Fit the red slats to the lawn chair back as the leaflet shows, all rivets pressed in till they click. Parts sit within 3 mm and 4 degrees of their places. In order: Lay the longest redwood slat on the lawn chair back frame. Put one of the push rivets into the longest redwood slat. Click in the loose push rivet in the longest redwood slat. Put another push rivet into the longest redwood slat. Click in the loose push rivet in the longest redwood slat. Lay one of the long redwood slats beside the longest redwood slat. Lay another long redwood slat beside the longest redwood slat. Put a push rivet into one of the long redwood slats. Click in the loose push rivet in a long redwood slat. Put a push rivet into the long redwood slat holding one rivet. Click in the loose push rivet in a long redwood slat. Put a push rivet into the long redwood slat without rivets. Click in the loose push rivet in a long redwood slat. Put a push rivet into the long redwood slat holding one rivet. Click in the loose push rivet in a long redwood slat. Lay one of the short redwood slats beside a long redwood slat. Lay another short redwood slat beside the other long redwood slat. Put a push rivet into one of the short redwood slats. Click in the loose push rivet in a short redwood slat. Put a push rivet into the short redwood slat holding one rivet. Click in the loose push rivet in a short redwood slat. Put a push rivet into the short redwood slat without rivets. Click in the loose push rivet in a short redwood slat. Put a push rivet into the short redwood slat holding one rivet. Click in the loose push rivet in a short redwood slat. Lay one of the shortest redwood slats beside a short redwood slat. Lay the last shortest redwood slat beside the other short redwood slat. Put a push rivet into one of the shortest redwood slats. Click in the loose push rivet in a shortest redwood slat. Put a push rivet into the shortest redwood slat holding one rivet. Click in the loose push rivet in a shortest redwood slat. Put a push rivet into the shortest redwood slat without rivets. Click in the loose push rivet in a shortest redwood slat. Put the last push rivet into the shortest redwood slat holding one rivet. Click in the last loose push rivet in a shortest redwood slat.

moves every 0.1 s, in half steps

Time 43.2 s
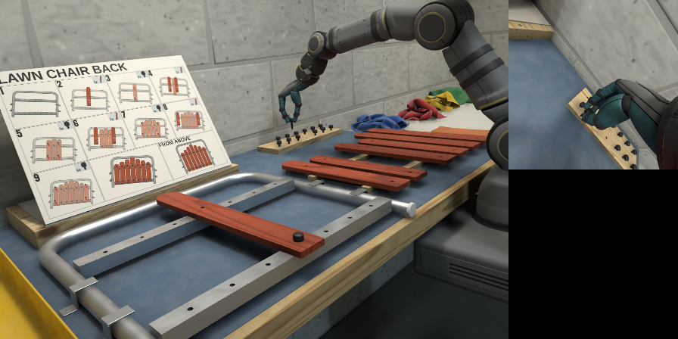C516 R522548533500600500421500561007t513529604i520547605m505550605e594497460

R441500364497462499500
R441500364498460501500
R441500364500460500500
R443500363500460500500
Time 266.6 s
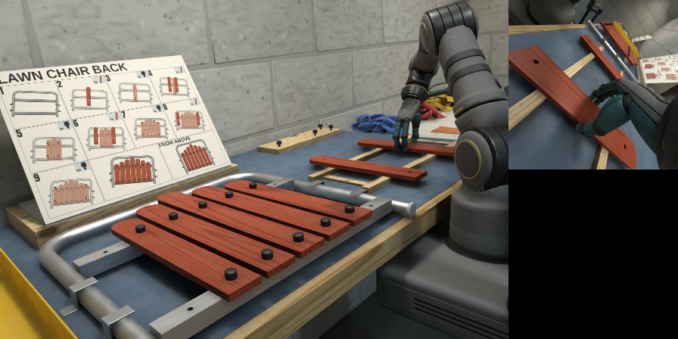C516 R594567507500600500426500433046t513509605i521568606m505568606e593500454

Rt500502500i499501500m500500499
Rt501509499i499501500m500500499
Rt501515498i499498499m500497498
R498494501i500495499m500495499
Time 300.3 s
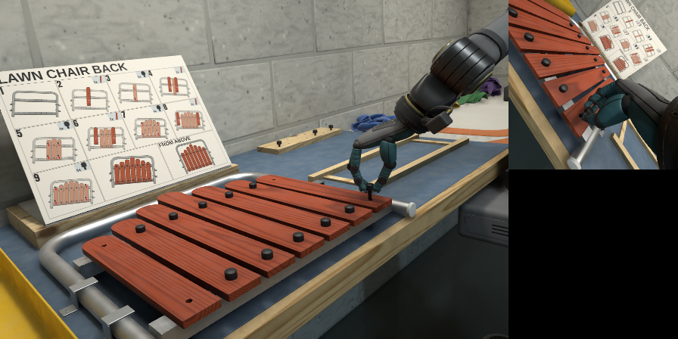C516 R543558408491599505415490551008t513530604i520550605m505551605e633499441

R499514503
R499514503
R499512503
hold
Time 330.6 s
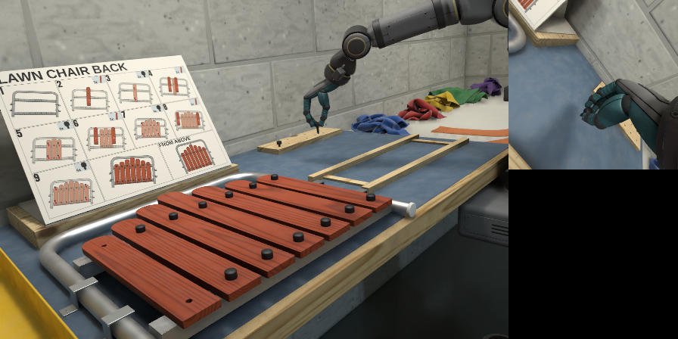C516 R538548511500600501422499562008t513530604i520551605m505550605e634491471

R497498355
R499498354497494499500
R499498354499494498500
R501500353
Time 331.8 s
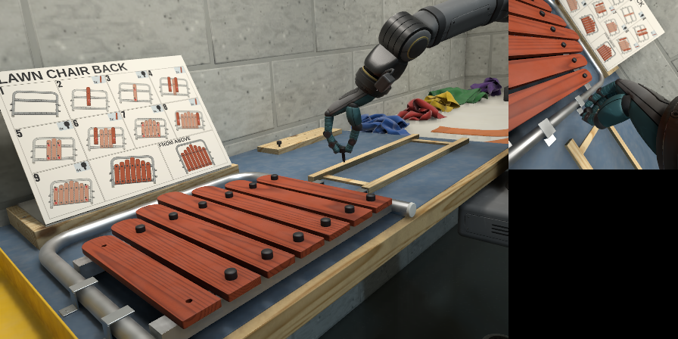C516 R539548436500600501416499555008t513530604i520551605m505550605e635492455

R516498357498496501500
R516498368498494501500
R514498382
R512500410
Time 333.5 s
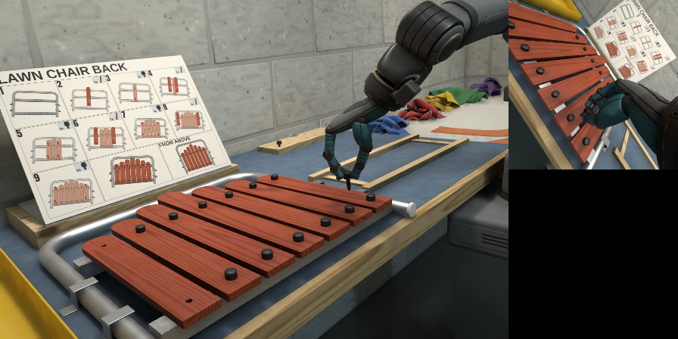C516 R530548397500600501415499552008t513530604i520551605m505550605e620499432

B500564500
Rt500509497i499495498 B500569499
B500572499
B501573500
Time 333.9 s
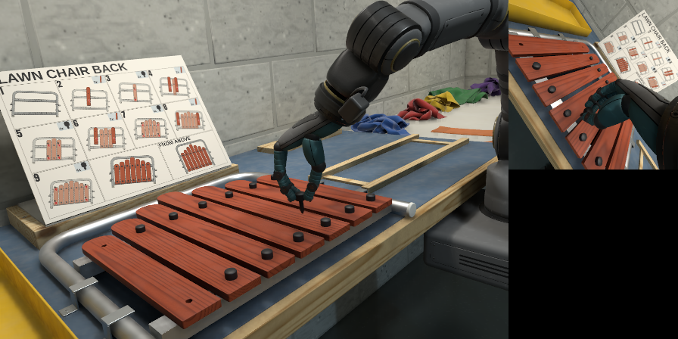C516 R509548378500600501415499552008t513530604i520551605m505550605e601499414

B501573500
B500570500
B500566500
B500560500
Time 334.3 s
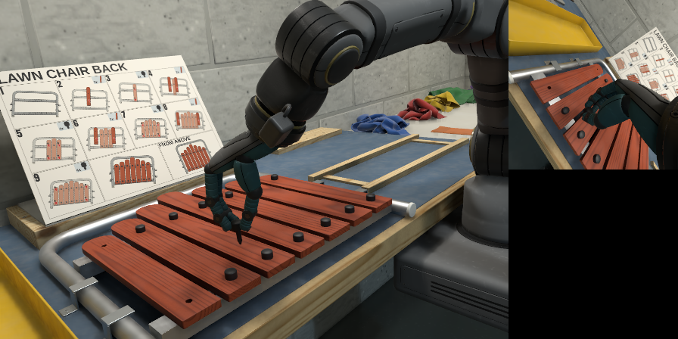C516 R491548361500600501415499552008t513530604i520551605m505550605e580499395

B500552500
B500542499
B500532500
B500521500
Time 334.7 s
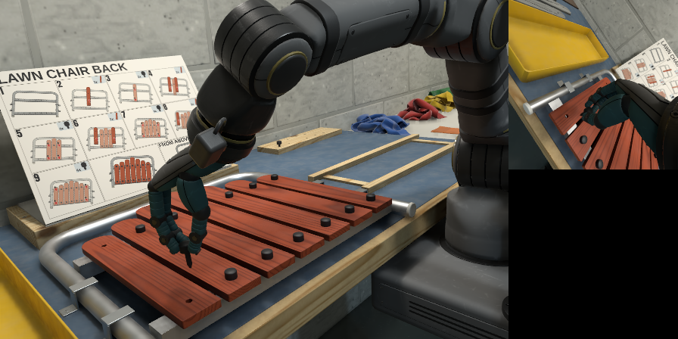C516 R477548349500600501415499552008t513530604i520551605m505550605e567499384

hold
hold
hold
hold
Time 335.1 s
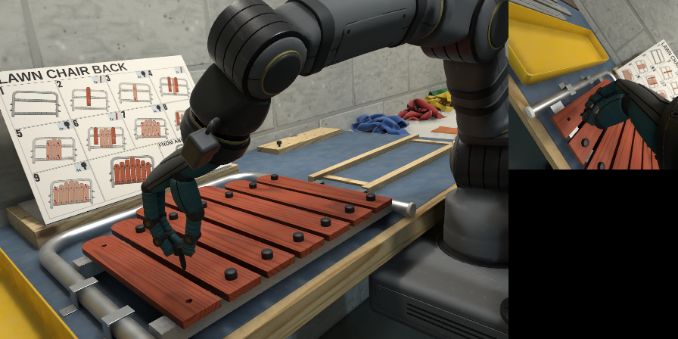C516 R477548348499600501415499553008t513530604i520551605m505550605e565499382

hold
R497506499
R496516497497498499500
R496526495
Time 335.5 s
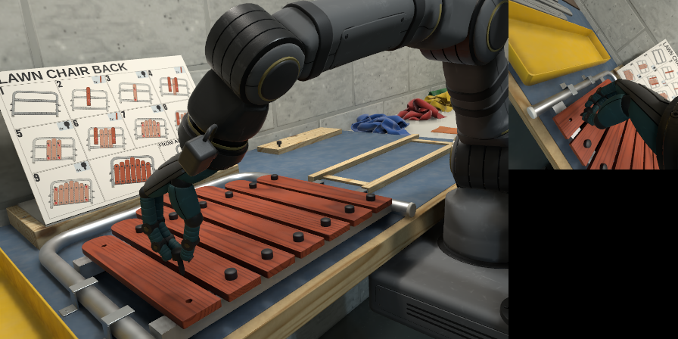C516 R476550347500600500415500552008t513530604i520551605m505550605e565500382

R496532497
R500524500
hold
hold
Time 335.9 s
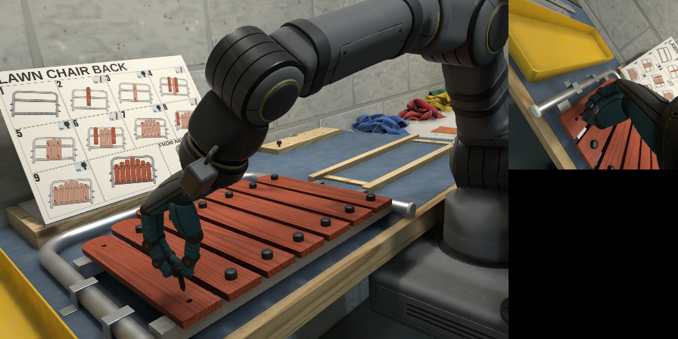C516 R476554347500600500414500552008t513530604i520551605m505550605e564500381

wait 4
R501500502
R503504501
R504508500
R507512501
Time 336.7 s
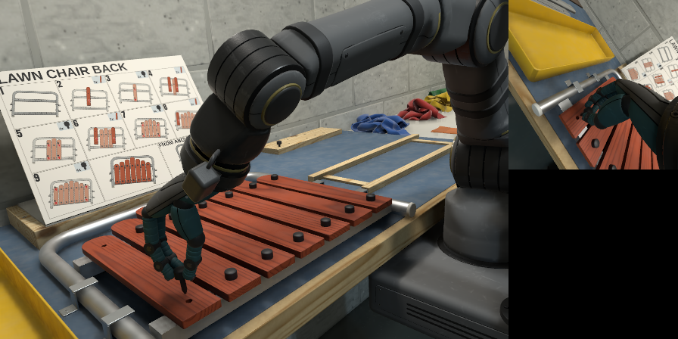C516 R476555347500600500414500552008t513530604i520551605m505550605e564500381

R505512502
R504514503
R501514502
R501514502
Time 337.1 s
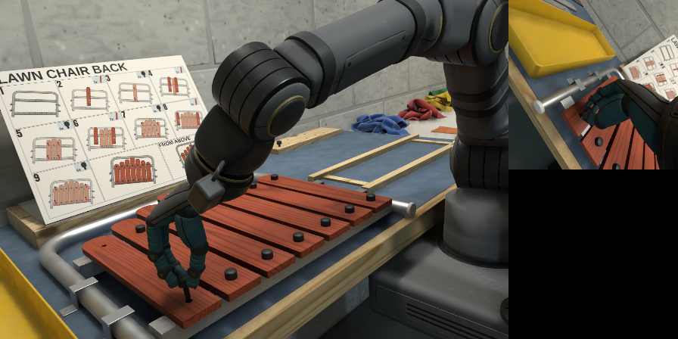C516 R477557347500600500414500552008t513530604i520551605m505550605e565500381

R501514502
R501514502
R501514502
R501512502
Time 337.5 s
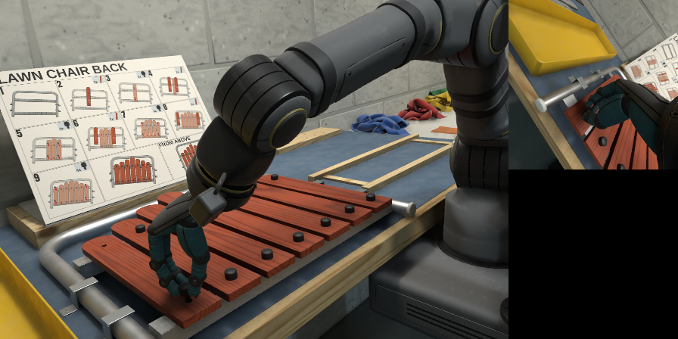C516 R477559347500600500414500552008t513530604i520551605m505550605e564500381

R501510502
hold
hold
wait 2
Rt500505498i499498499m500497499
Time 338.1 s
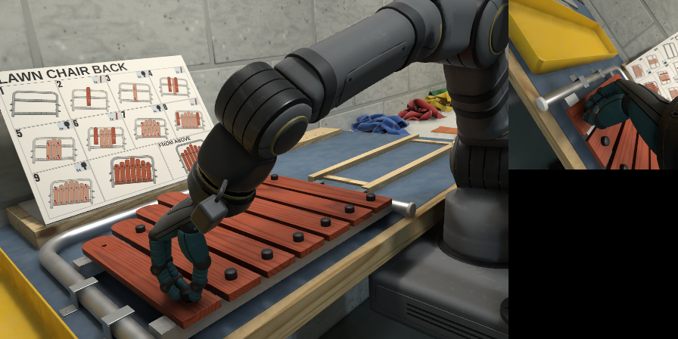C516 R477561347500600500414500552008t513530604i520551605m505550605e564500380

R499496503502500499500t500501500i500499500m500499500
Rt500499500i500501500m500501500
R499494503t500499500i500502500m500502500
R500486504t500498500i500502500m500503500
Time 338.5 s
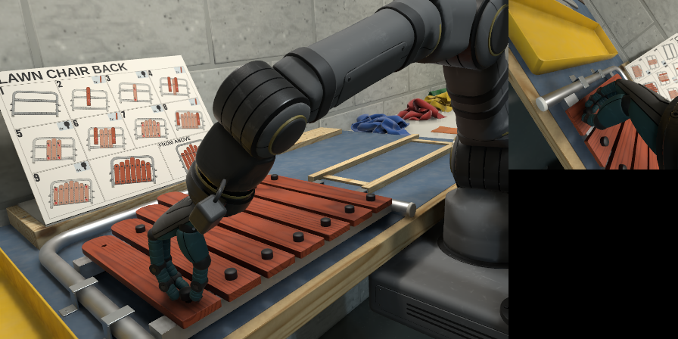C516 R477560347501600501414500552011t513528604i520552605m505551605e564501380

R500478504i500502500
R500480504
Rt500498500m500501500
R499494503t500497500i500501500m500501500
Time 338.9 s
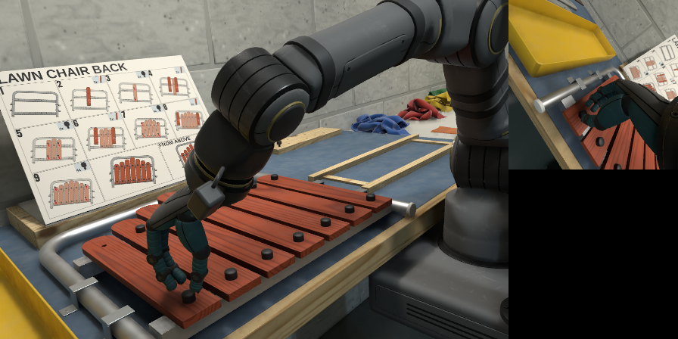C516 R477558347500600501414500552015t512526604i520554605m505553605e564500381

Rm500501500
Rm500501500
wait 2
Rt500502500i500499500m500498500
R501500502499498503500t500504500i500497500m500496500
R501502502
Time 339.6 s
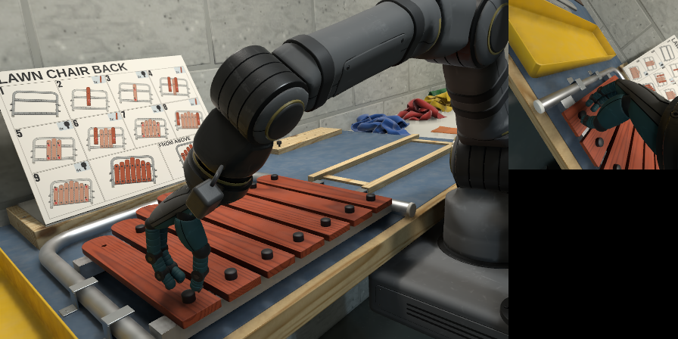C516 R477557347500600501414500552017t512525604i520554605m505554605e564500381

Rt500504500i500496500m500496500
R502504504t500504500i500496500m500496500
R501506502m500496500
R501510502t500504500i500496500m500495500
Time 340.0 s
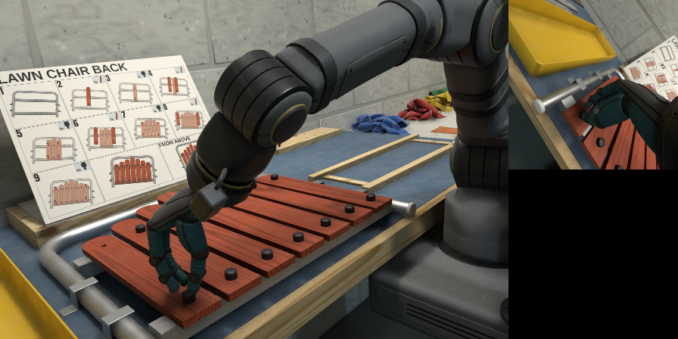C516 R477558347499600500414499551006t513530604i520549605m505548605e565500381

R501510502t500504500i500496500m500495500
R501512502i500496500m500495500
R501514502t500504500i500496500
R503518501t500505500i500496500
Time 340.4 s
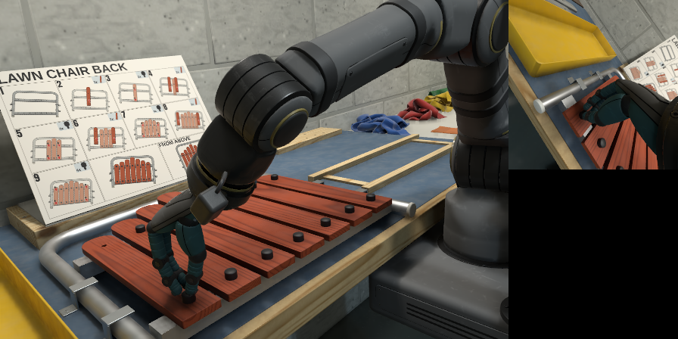C516 R476559347499600500414499551000t513532605i520545605m505545605e565500381

R503522501t500505499i499499500m500498499
R503524501t501509497i499498499m500496498
R500498500t501512495i499497498m500494497
R500498500
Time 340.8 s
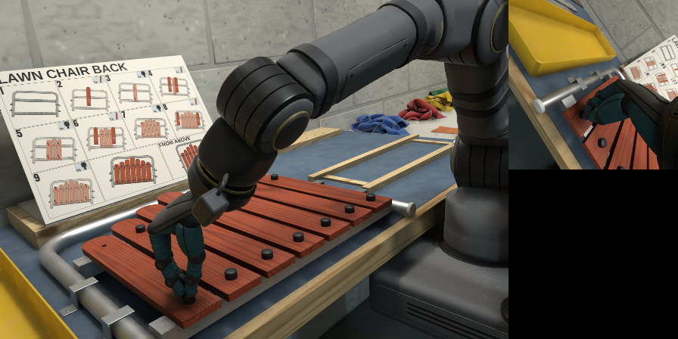C516 R477559347499600500414499551000t513533605i520542605m505545605e565500381

hold
hold
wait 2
R502494504
R502490504t501502500i500501501m500500501
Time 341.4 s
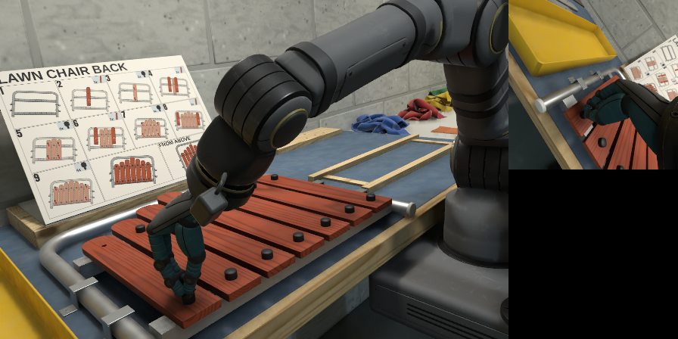C516 R477559347499600500414499551000t513536604i520542604m505542604e565500381

R502488504
hold
Rt500503499i500499500m500498500
Ri500498499
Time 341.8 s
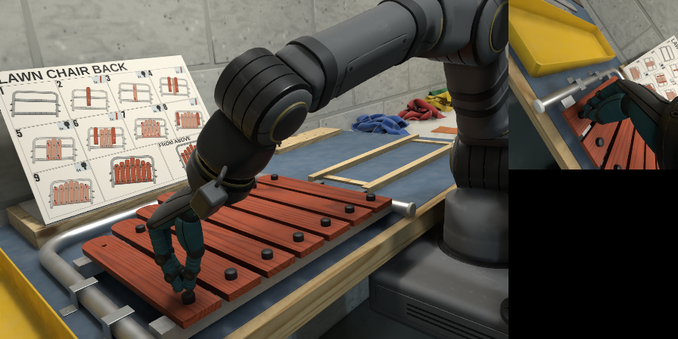C516 R477558347499600500414499551000t513535604i520543605m506542605e565500381

Rt500504499
hold
R500494504t500502499i500501500m500500499
R499482507t500493500i501508501m500509500
R496468524500504500500t500484500i501516501m500513500
R493454550500506500500t500481500i500516500m500517500
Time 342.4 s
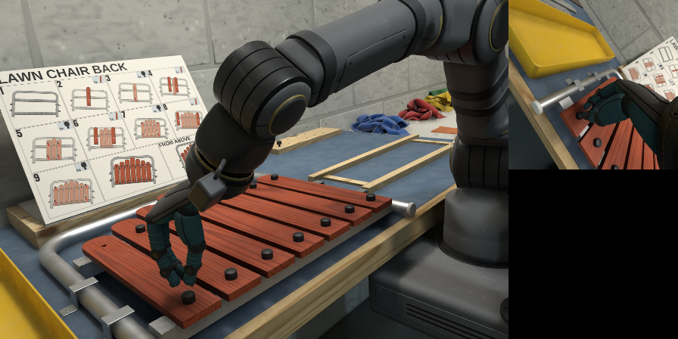C516 R477556347499600500414499551001t513533604i521547605m506546605e565499382

R489452583500512500500i499513500m500514500
R488460614499514498500
R489474634499516498500
R491488647500518500500
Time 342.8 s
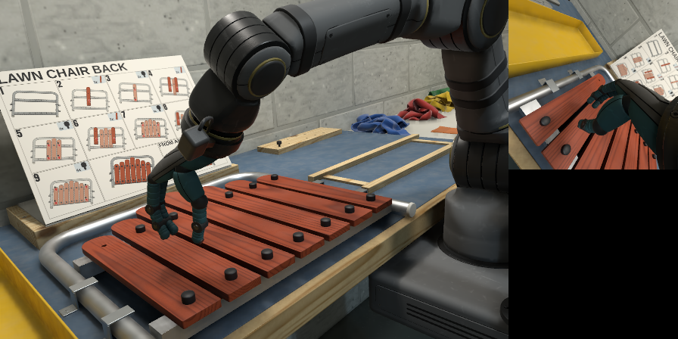C516 R475549363500600500418500557033t513516604i520562606m506562605e567495388

R494494649500518500500
R499498649500518500500
R501498650500518500500
R506500650500516500500
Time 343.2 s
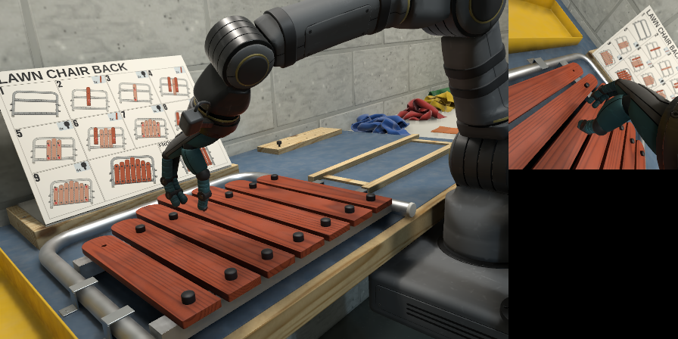C516 R474548387500600500424500565034t513516604i520562606m506563605e570491396

R509500649500516500500
R514500649500516500500
R518498649500516500500
R521498650500514500500
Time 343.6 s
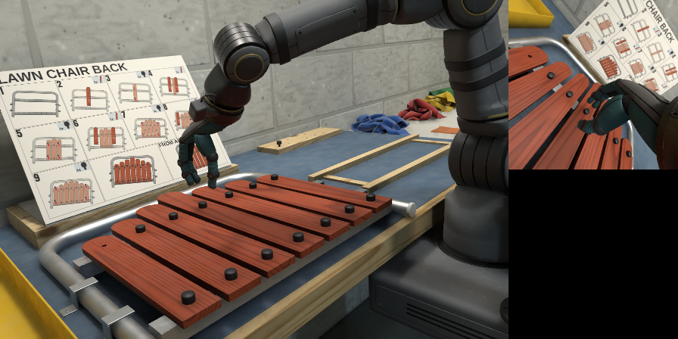C516 R476548411499600500430500572034t513516604i520562606m506563605e573489403

R524498648500514500500
R526500647500514500500
R530500645500512500500
R533500646500512500500
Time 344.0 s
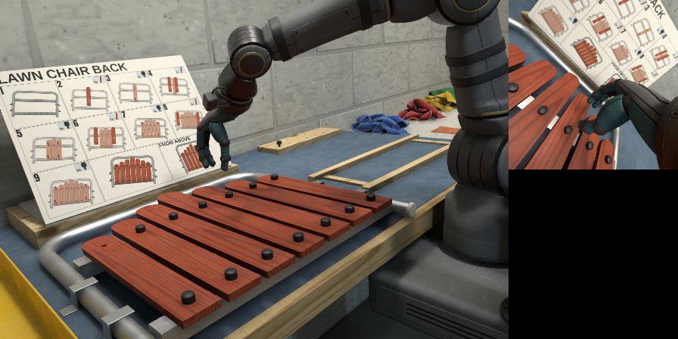C516 R480548434499600499436500577034t513516604i520562606m506563605e576488408

R534500645502512499500
R536498645502512499500
R538498644502510499500
R541498645500510500500
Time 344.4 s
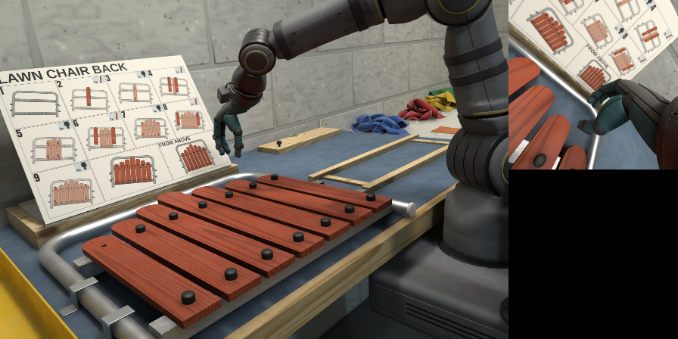C516 R485548458500600500441500580034t513516604i520562606m506563605e576488412

R542500644500508500500
R542500644500508500500
R544500643500508500500
R544500643500508500500
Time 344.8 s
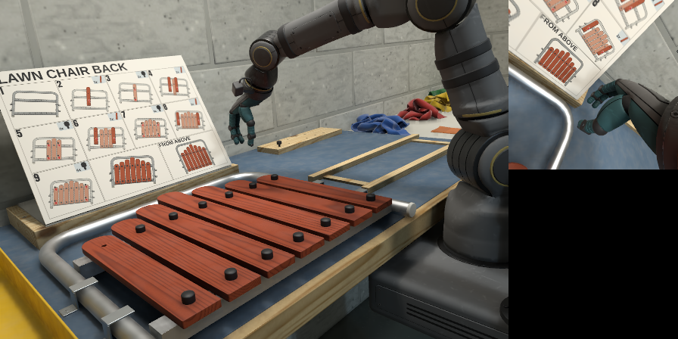C516 R492548481500600499444501583034t513516604i520562606m506563605e572489416

R546500642e458520538
R548500641500506500500
R548500641
R548500641503506501500
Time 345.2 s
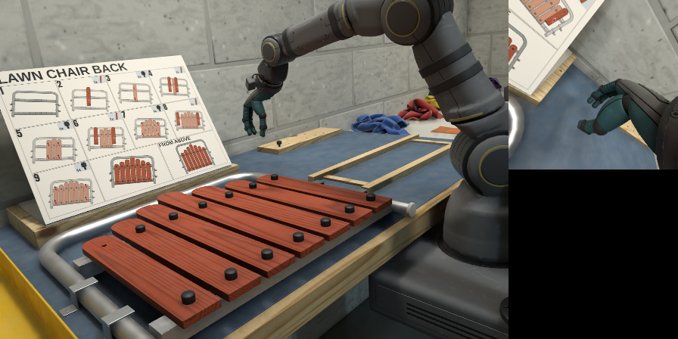C516 R499548503501600499447501585034t513516604i520562606m506563605e565493423

R548500641
R548500641501504502500
R548504641
R547514639500502500500
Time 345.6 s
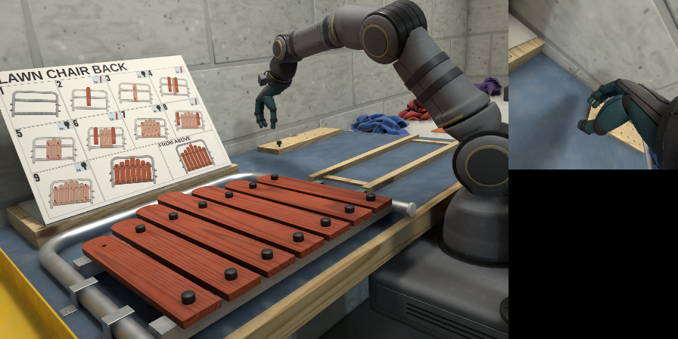C516 R507548526500600499449501586034t513516604i520562606m506563605e560500437

R544530628
R538548606503502501500
R527556576
R515552546
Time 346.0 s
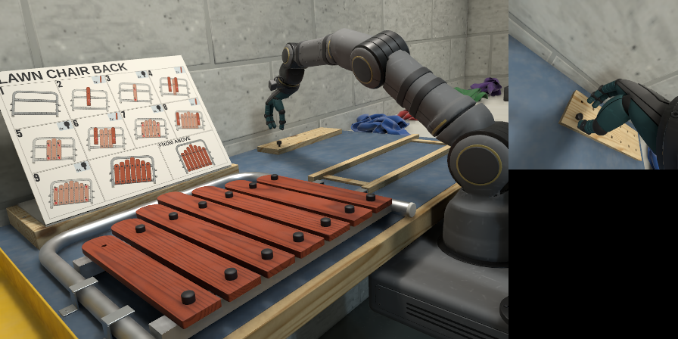C516 R513554543501600499450501586034t513516604i520562606m506563605e560512452

R507536523
R503520510
hold
hold
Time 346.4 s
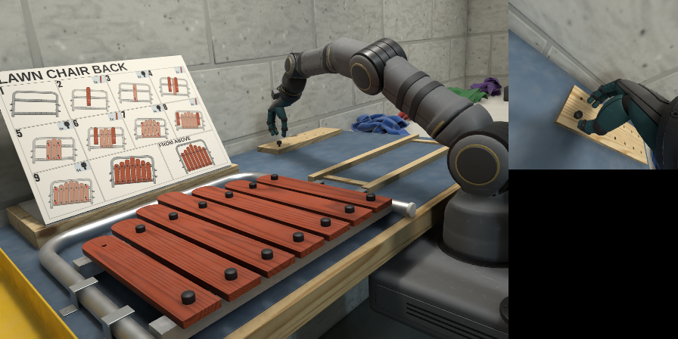C516 R514560548500600500450500587034t513516604i520562606m506563605e560514454

hold
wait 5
R501500497
hold
hold
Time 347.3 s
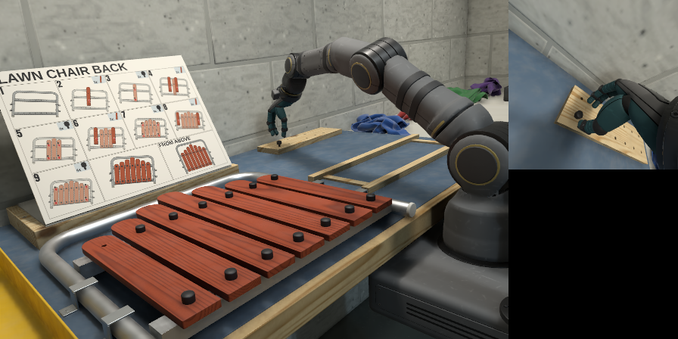C516 R514560547500600500450500587034t513516604i520562606m506563605e560514454

R500500500
hold
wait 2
R499510498t500505500i500494500m500495500
R498522496t500511500i500488500m500489500
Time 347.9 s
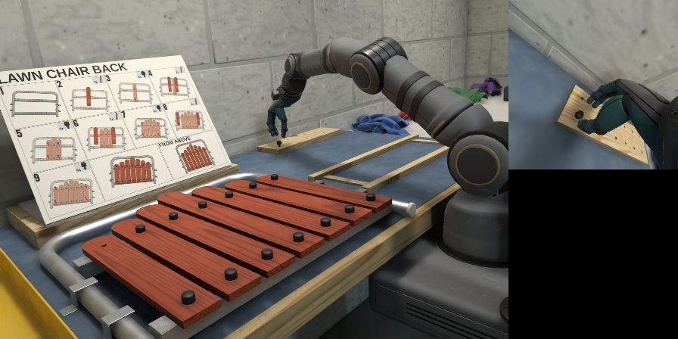C516 R514560547500600500450500587033t513516604i520561606m506562605e560514454

R497530495t500512500i500488500m500488500
R498532496t500510500i500493499m500495500
R499524498t500503500i500496499m500495500
R500516500t500503500i500498500
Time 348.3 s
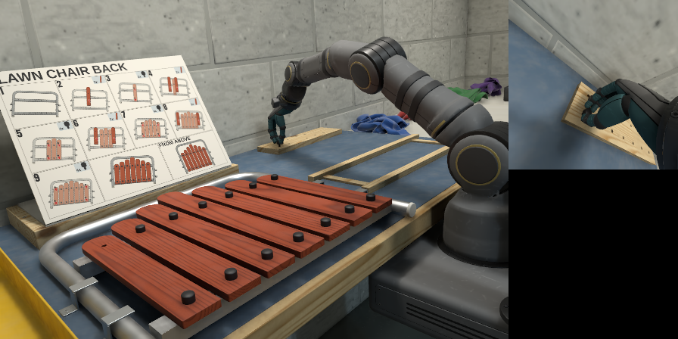C516 R514565547500600500450500587011t513527604i520550605m506551606e559513453

Rt500501499i500498500m499498499
Rt500506498i499497499m499498498
Rt501510497i499495498m499496498
Rt500507498i499497499m500497499
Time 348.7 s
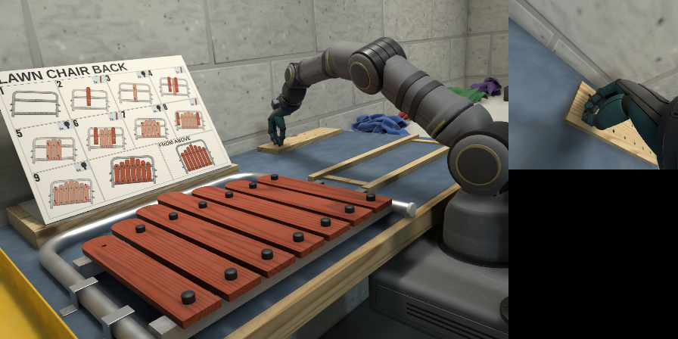C516 R514566547500600500450500587008t513529604i520548605m505550605e559513453

R501500502t500505499
hold
hold
R500498500
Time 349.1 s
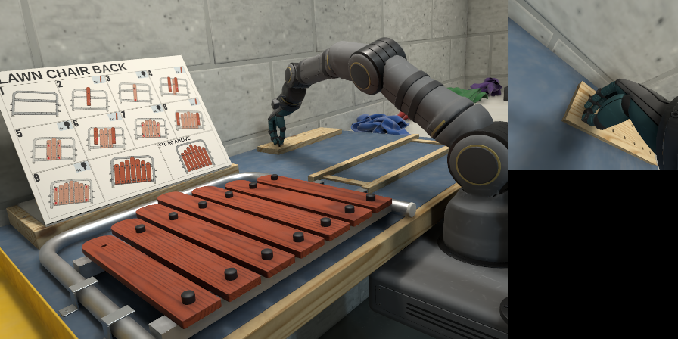C516 R514566547500600500450500587009t513528604i520549605m505550605e559514453

R500488500
R500476500
R501458502
R503448501
